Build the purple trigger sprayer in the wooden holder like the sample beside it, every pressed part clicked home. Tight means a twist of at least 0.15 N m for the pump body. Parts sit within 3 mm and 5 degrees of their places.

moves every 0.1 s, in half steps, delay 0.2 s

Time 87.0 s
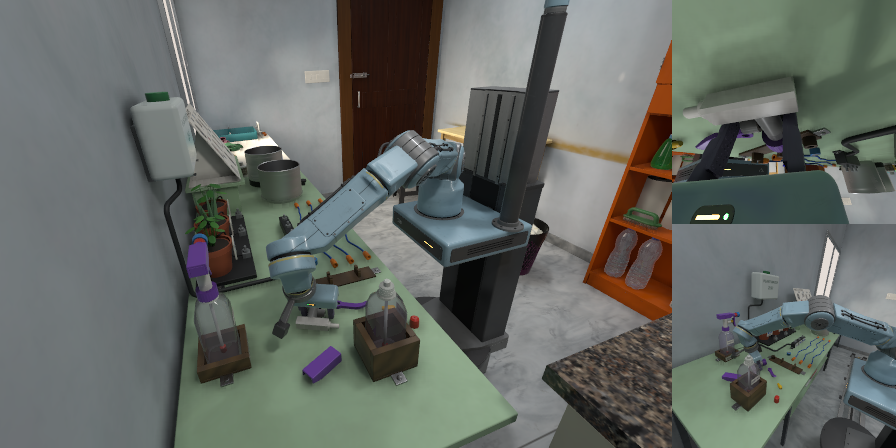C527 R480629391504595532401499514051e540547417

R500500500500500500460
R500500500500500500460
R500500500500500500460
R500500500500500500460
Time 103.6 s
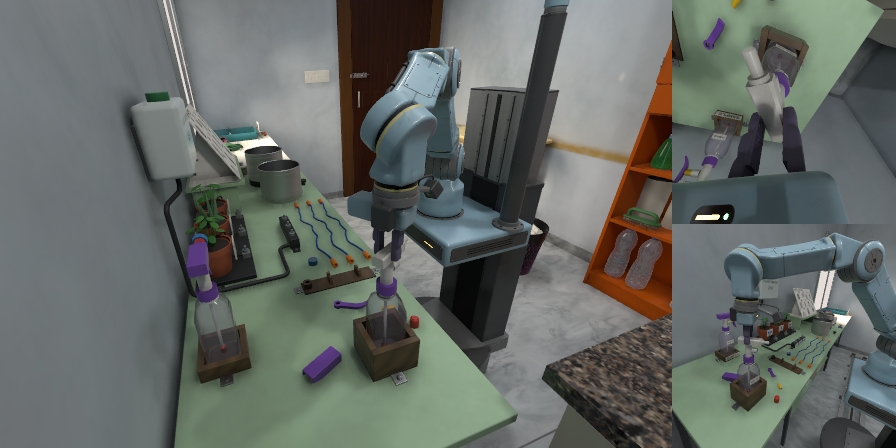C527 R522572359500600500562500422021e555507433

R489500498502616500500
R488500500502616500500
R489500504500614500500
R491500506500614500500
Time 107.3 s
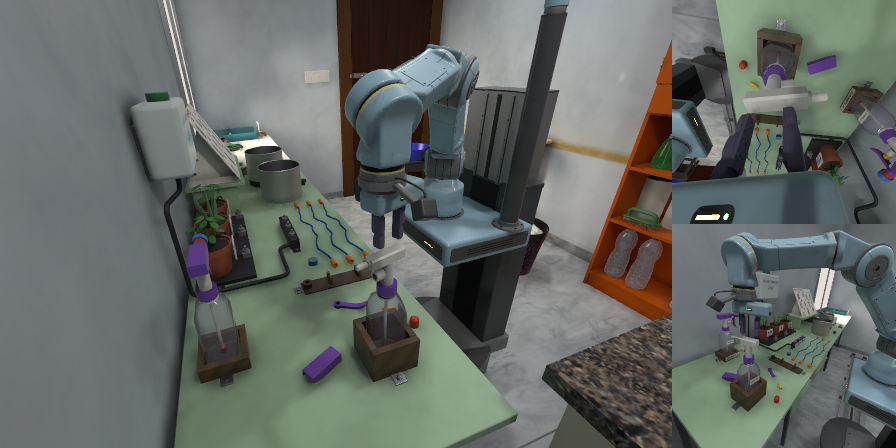C527 R518566359500600500439500421034e559509430

R512498498500388500500
R513500502500390500500
R513502502500390500500
R513500506500388500500
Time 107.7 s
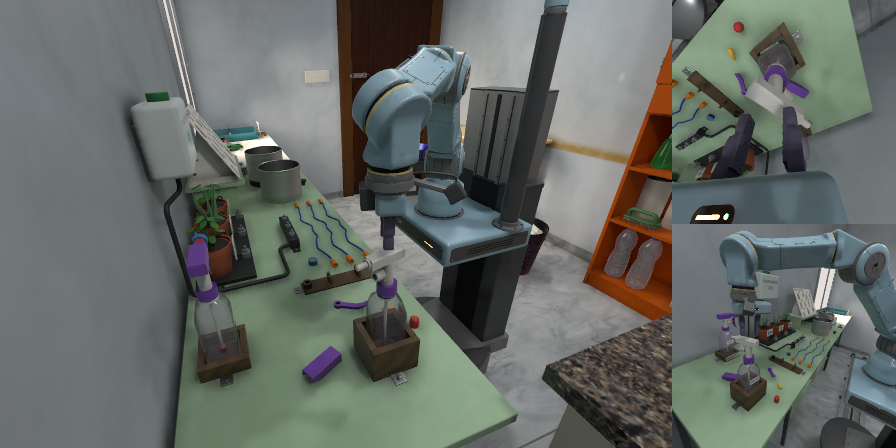C527 R520566358500600500518500402034e556508432

R512500508500388500500
R508500511500388500500
R504498511500390500500
R503500514500388500500
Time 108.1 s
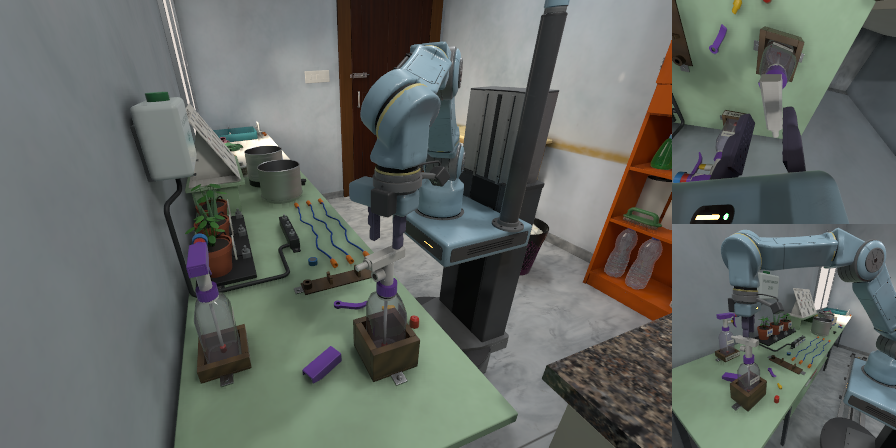C527 R523566360500600501585500447034e553506436

R502500512500390500500
R498500513500390500500
R496500511500392498500
R494500511500394498500
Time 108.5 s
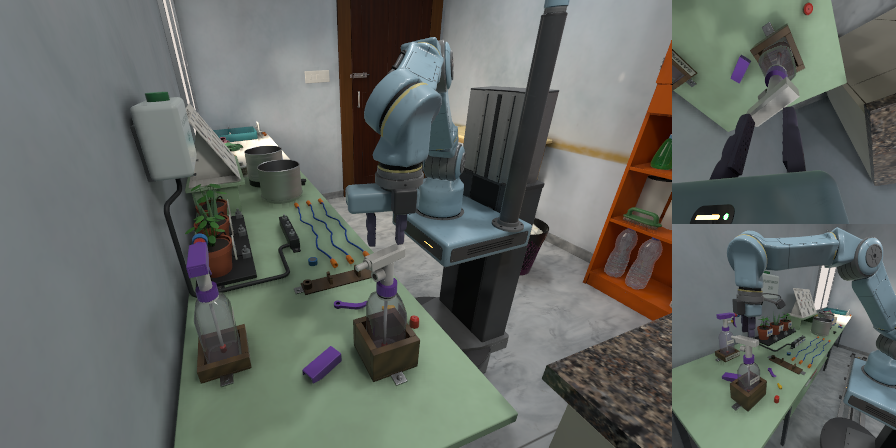C527 R524566362499600501596500528034e549504439

R491500508500394500500
R491500506500396500500
R489500506500400500500
R489502504500398500500
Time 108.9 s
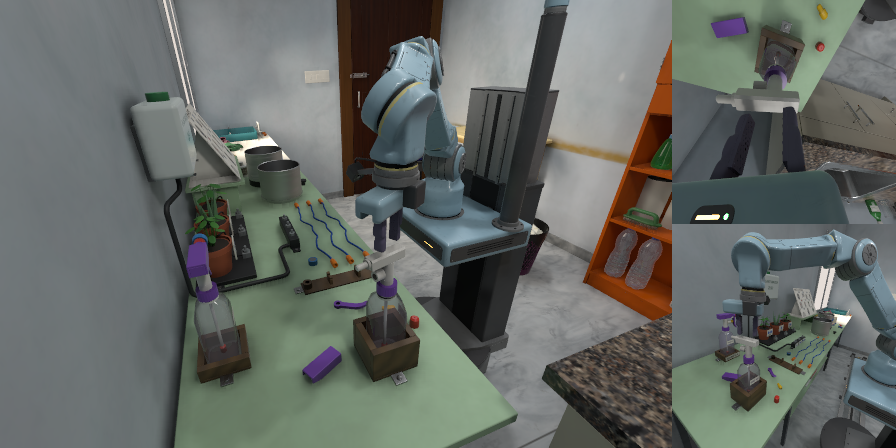C527 R522566364499600501546500589034e545504442

R488506500500398498500
R489508498500404498500
R491510498500424500500
R493516497500448500500
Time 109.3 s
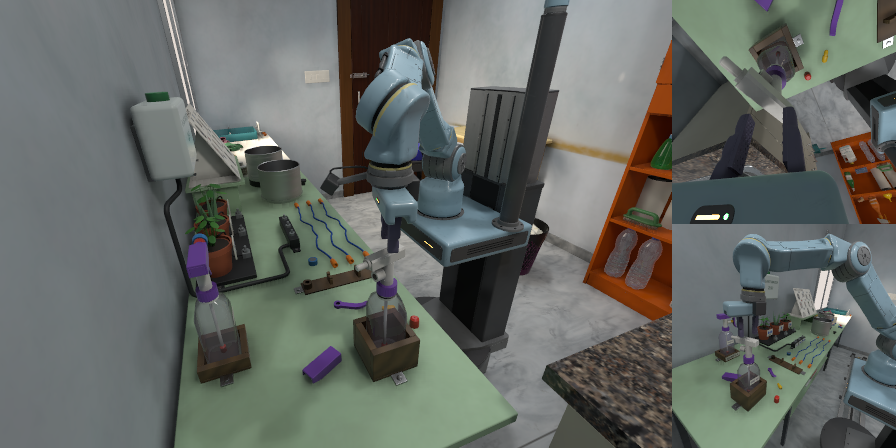C527 R520567365500600500472500596034e540505444

R497526496500472500500
R498530500
R504518499
R503506495500502500466
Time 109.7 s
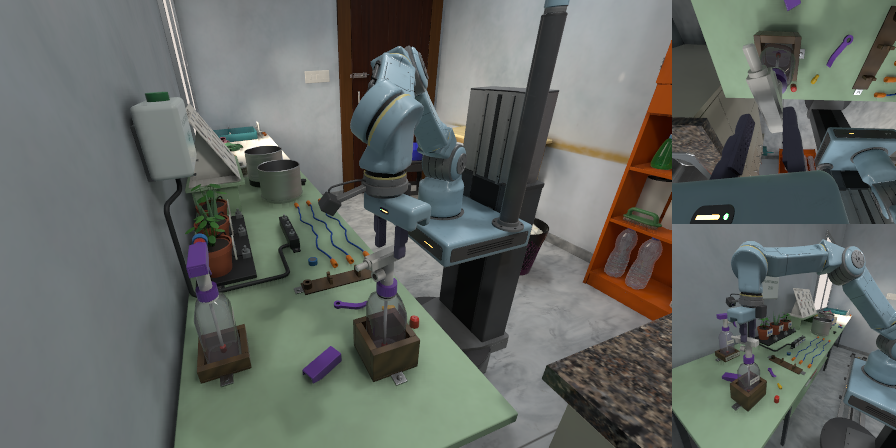C527 R518571364499600500442500582034e538507443

hold
hold
hold
hold
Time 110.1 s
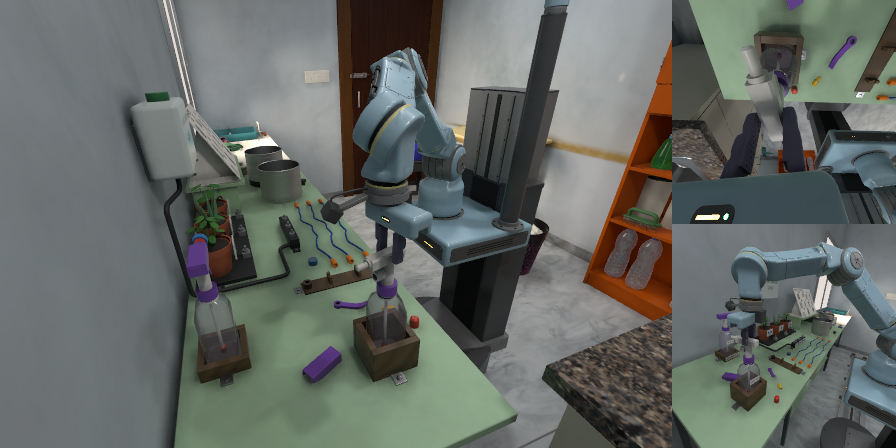C527 R519572364499600500443500582022e538508443

hold
hold
R500500500500500500500
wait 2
R502500502500526500500
R504500501500554500500
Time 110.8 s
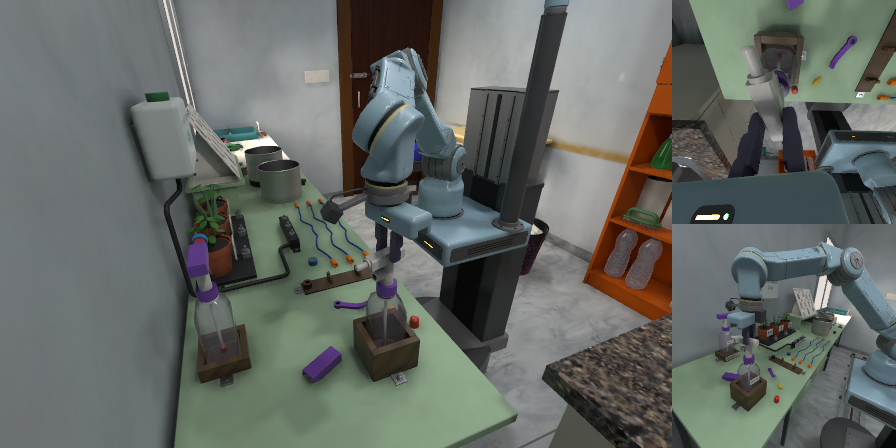C527 R519572364499600500443500582021e538508443

R506500501500578500500
R508500500500596500500
R508500500500604500500
R510500498500606500500
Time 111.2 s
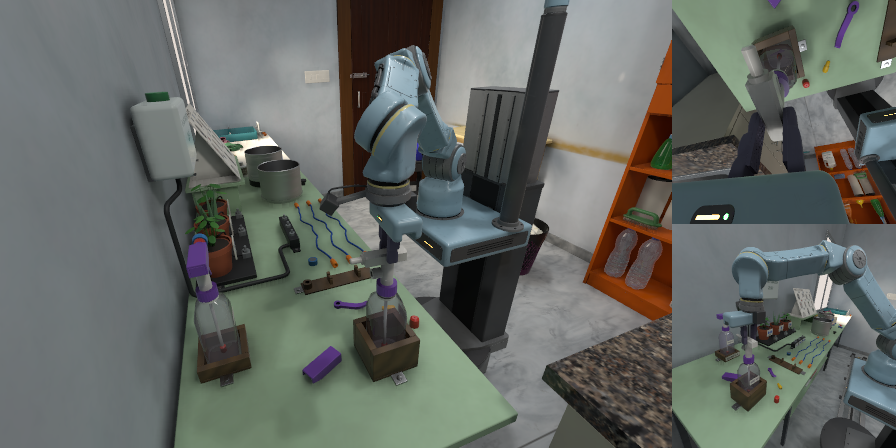C527 R520572364500600500494500600021e541506442

R507500497500604500500
R507500495500606500500
R507500493500606500500
R504500491500608500500
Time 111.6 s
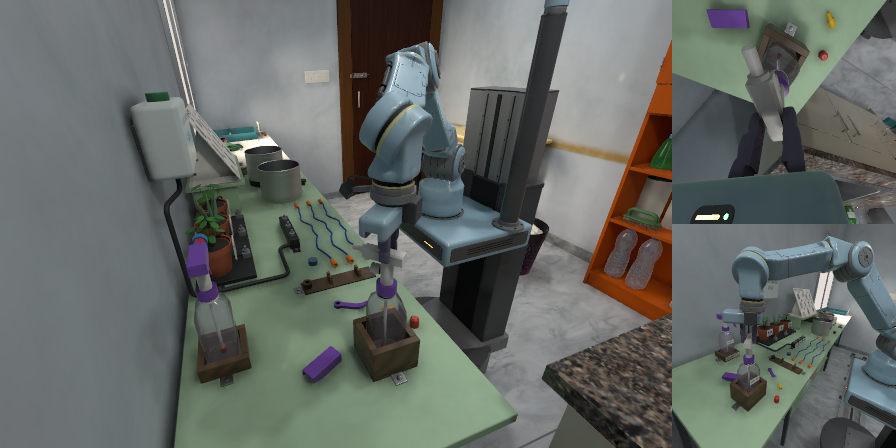C527 R522573363500600500567500575021e546505440

R502500489500610500500
R500500490502610500500
R498500490502610500500
R496500491502610500500
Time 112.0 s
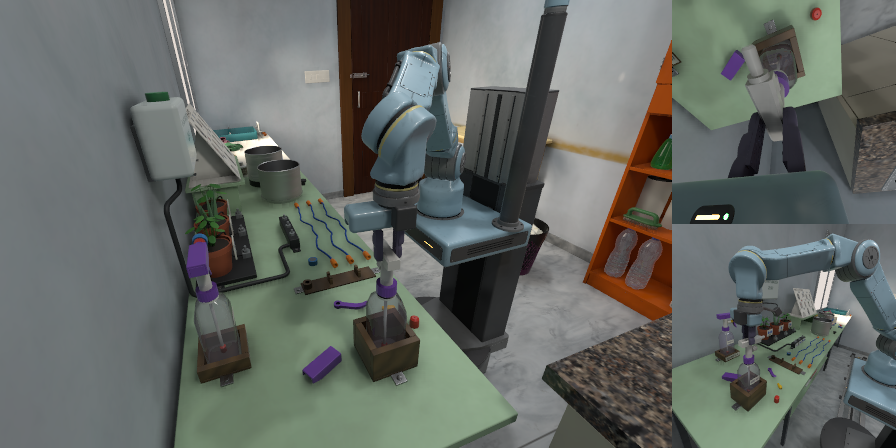C527 R523573361500600500600500502021e551505437

R494500491502608500500
R493500493502610500500
R491500494502610500500
R491500496502612500500
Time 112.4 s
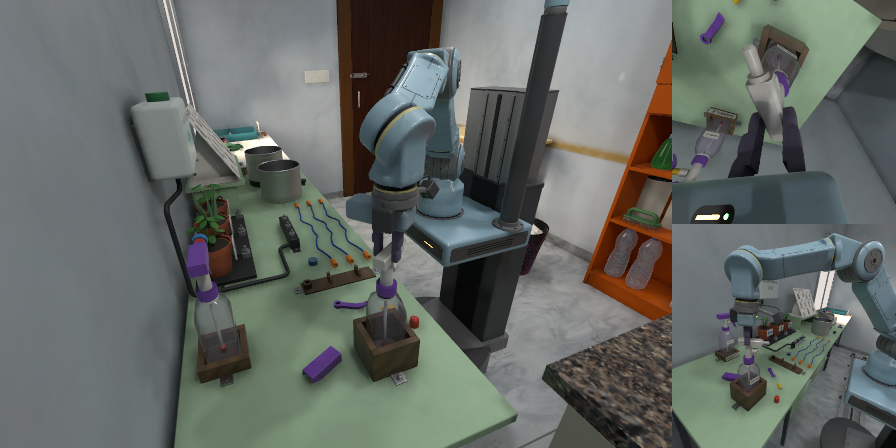C527 R522573359500600500569500428021e554507434

R489500498502608500500
R490500500502610500500
R490500502502610500500
R491500504502610500500
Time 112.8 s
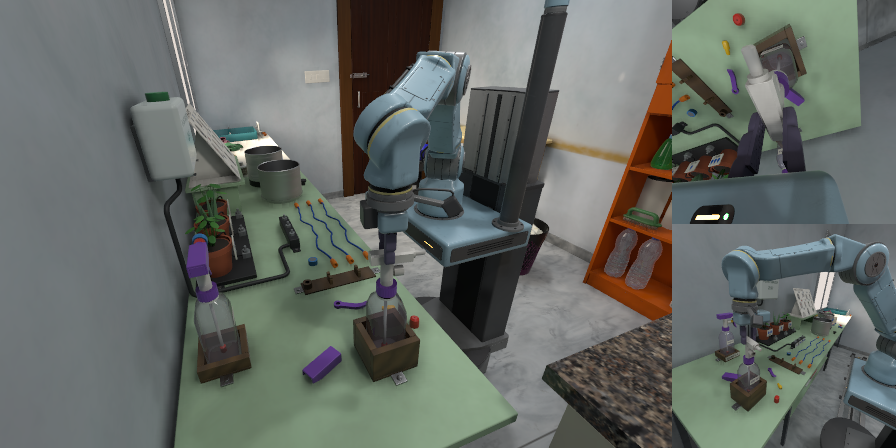C527 R520573359500600500493500400021e558509431

R491500506500610500500
R493500507500606500500
R493500507500600498500
R495500507500580498500
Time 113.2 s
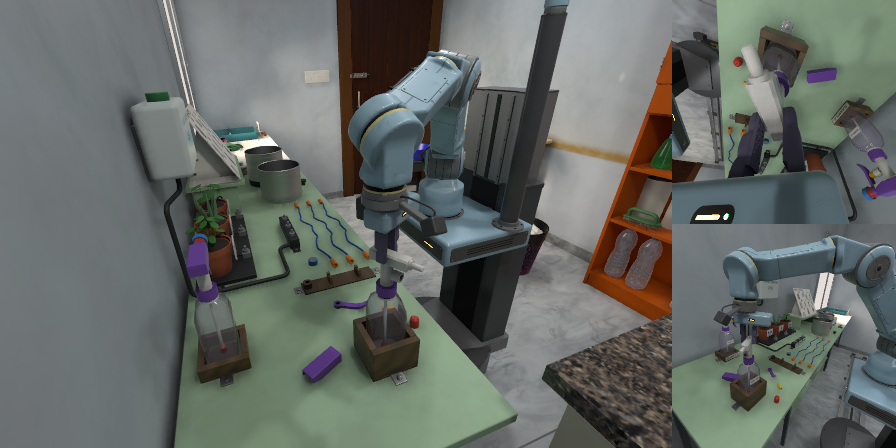C527 R518573360500600499422500437021e562509429

R499500504500556500500
R498500502500532500500
hold
hold
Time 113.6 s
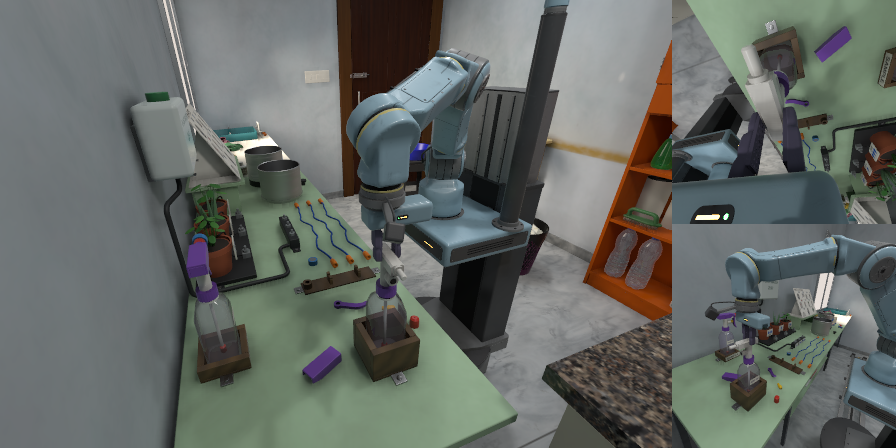C527 R518573361500600499403500478021e565509428

R500500500500500500513
hold
hold
hold
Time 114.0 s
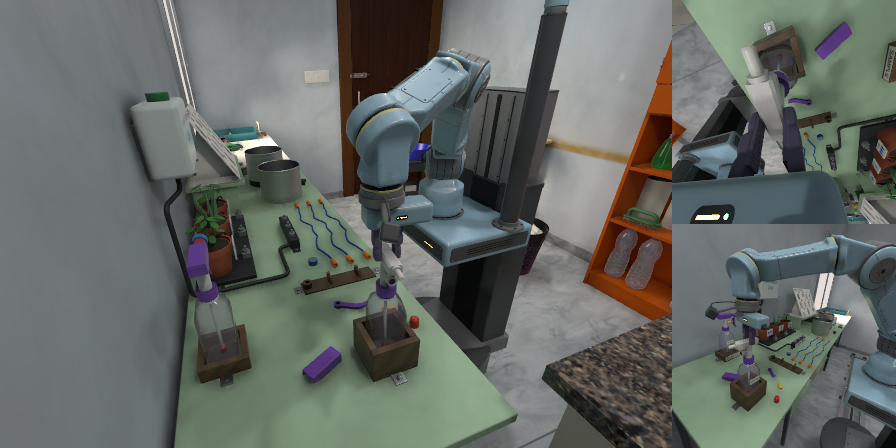C527 R518573361500600499402500479029e565509428

hold
R498486498500496500500
R496466499500492500500
R497464494500464500500
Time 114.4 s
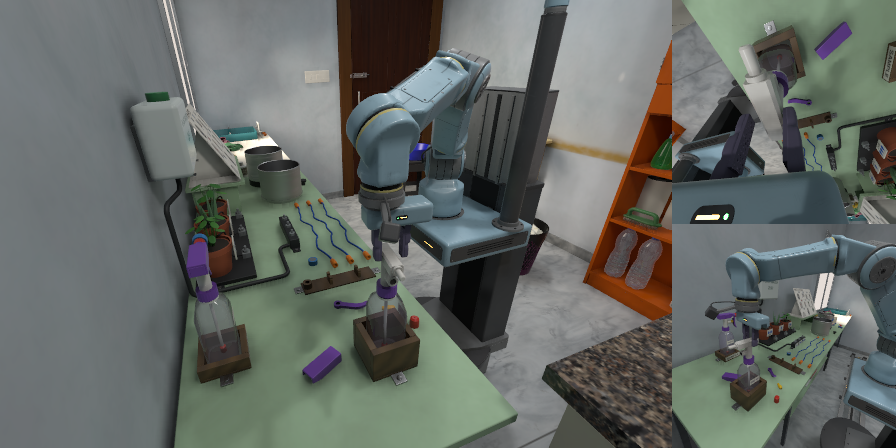C527 R517572361500600499403500478034e565509428

R500478492500426500500
R504492489500402500500
R508496490500392500500
R511498492500392500500
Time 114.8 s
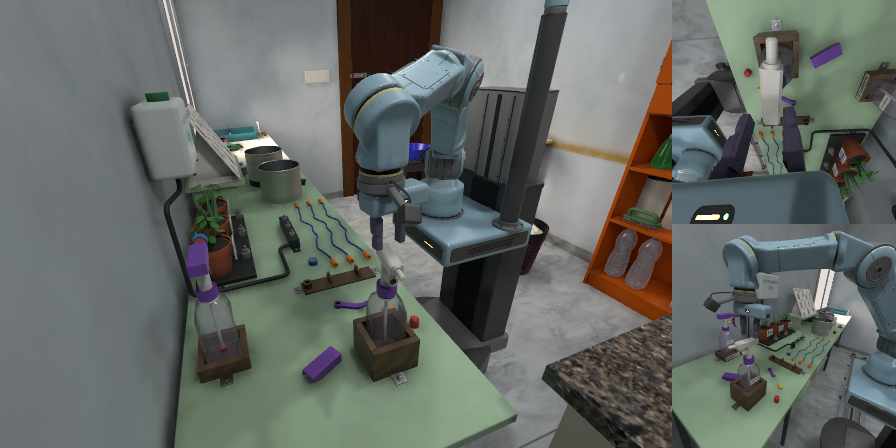C527 R517567359500600499424500435034e561509429

R511500494500392500500
R512502498500392500500
R512500500500392500500
R513500502500388500500
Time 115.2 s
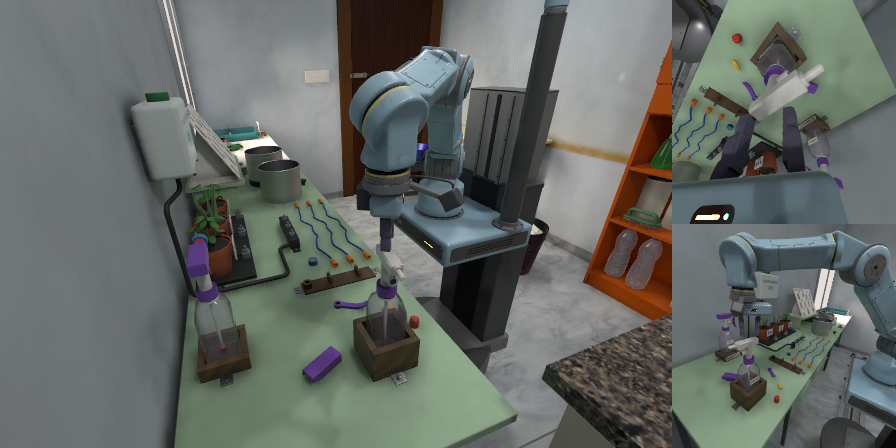C527 R520567358501600500495500400034e557509431

R513500504498390500500
R511500506498392500500
R510500510500390500500
R508500511500390500500
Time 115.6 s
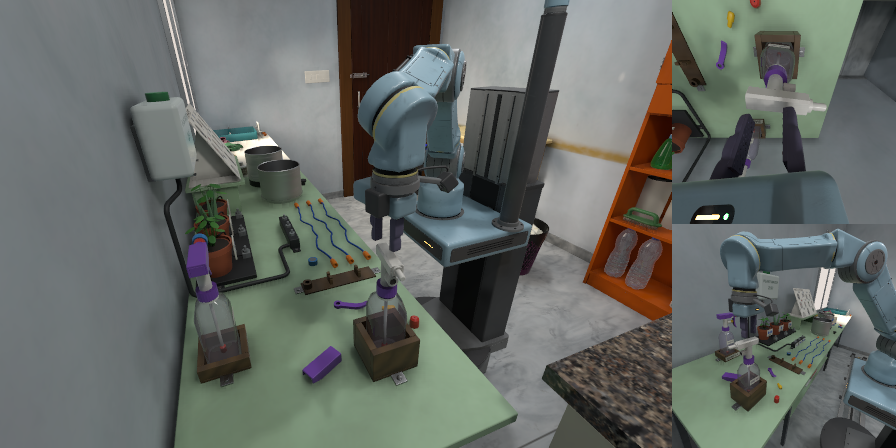C527 R522566359500600500570500429034e555506434

R504502511500394500500
R502506512500402500500
R501514508500424500500
R501518504500454500500
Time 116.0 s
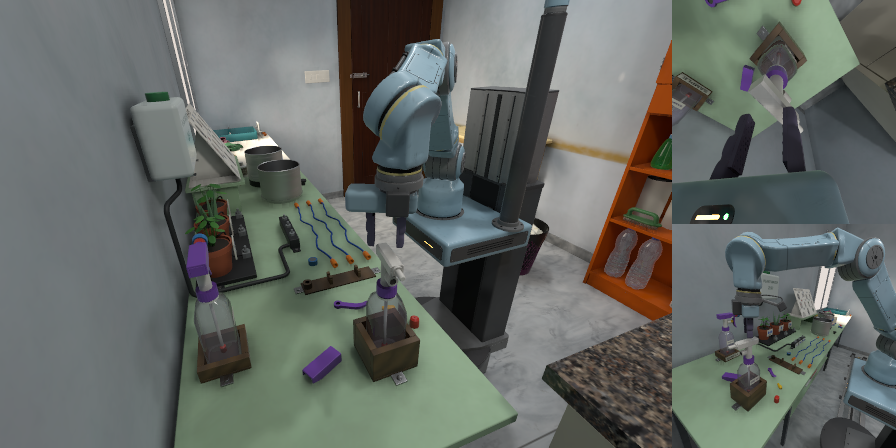C527 R524567361500600501600500500034e552504437

R498528502500478500500
R498528500
R496518501
R496504499500500500466
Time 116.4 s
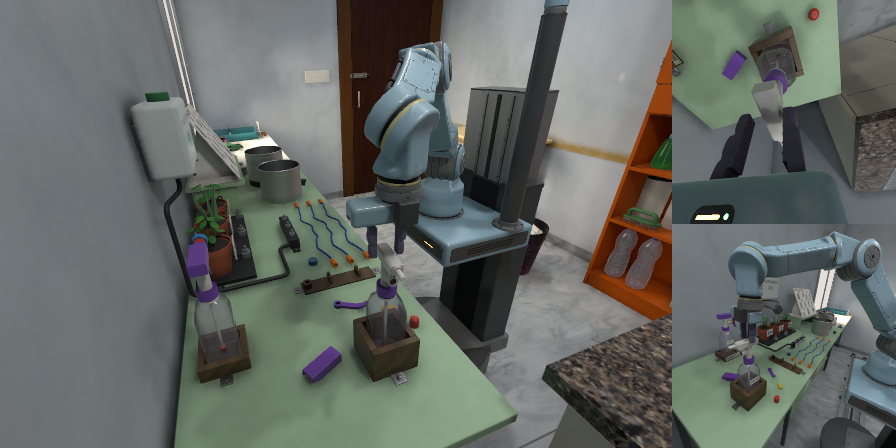C527 R523572362500600501598500522034e550505438

hold
hold
R500500500
hold
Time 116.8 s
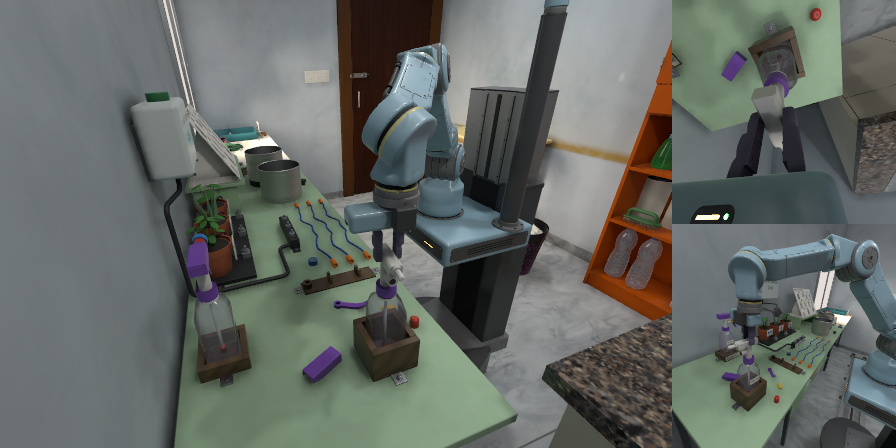C527 R523573362500600501598500522022e549505438

hold
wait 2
R500500498500524500500
R499500496500550500500
R499500492500574500500
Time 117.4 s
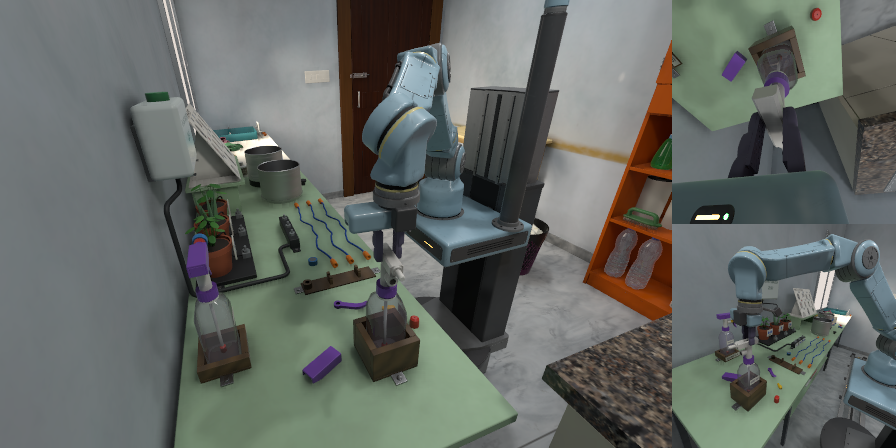C527 R523573362500600501598500520021e550505437

R498500490500592500500
R496500491500602500500
R494500491500606500500
R493500493500606500500
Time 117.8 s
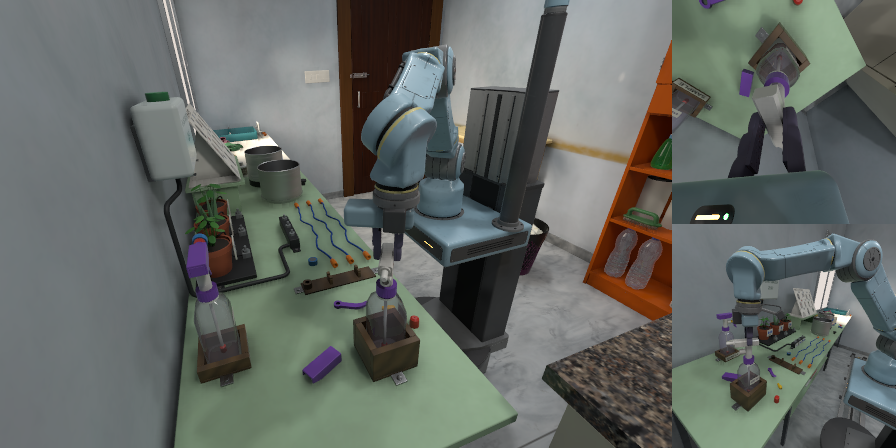C527 R523573360500600501592500461021e553507435

R491500494500608500500
R489500496500606500500
R489500498500604500500
R490500500502606500500
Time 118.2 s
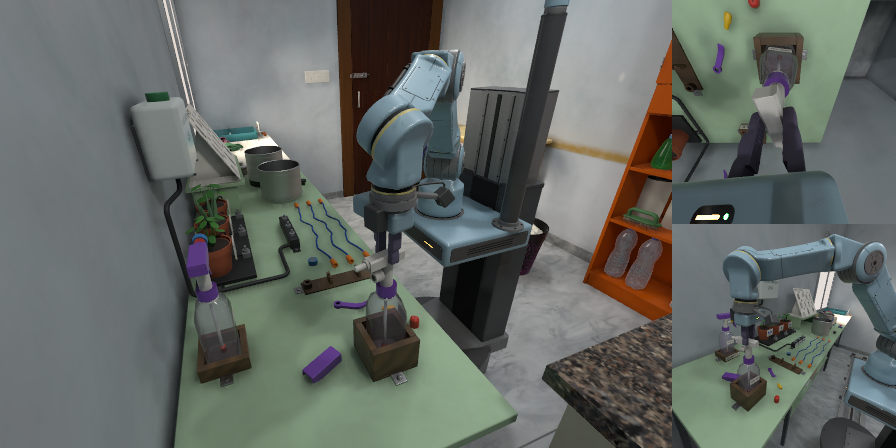C527 R521573359501600500536500407021e556508432

R490500502502606500500
R491500504502608500500
R491500506502604500500
R493500507502596500500
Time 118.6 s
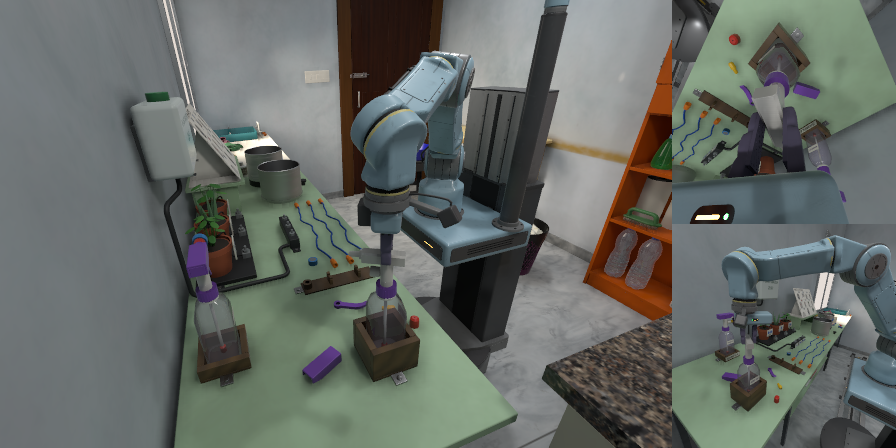C527 R519573359501600500458500409021e560509429

R493500507502588500500
R495500507502568500500
R497500505500546500500
R499500504500530500500
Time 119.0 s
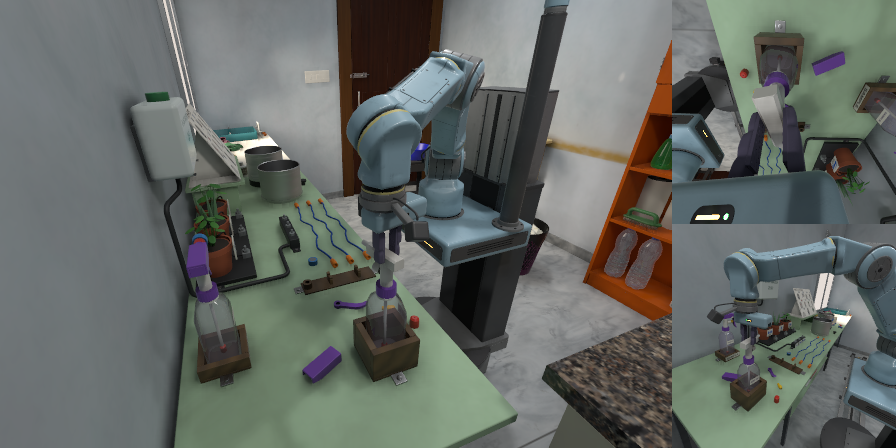C527 R518573360500600499410500456021e563509428

R500500502502518500500
R500500502502510500500
R500500502500508500500
R498500502500506500500
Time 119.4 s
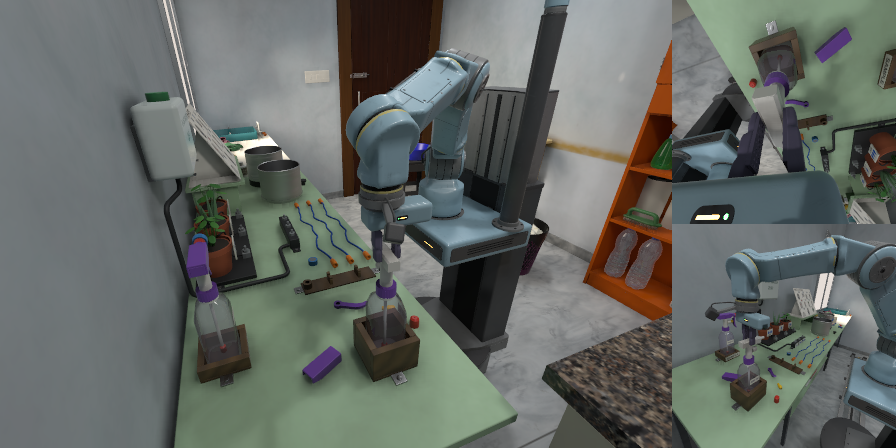C527 R518573361500600499403500474021e565509428

R498500500
R500500500500500500500
hold
hold
hold
